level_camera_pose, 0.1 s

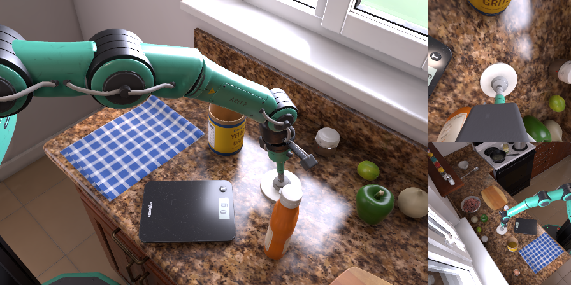R 186 747 543, 20 98 7, 73 -20 65, 40. Camera 769, 2 74 67, 100 -2 0
R547687386520598507573480565040

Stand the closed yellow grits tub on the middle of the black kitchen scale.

R547689386521598507573480565040
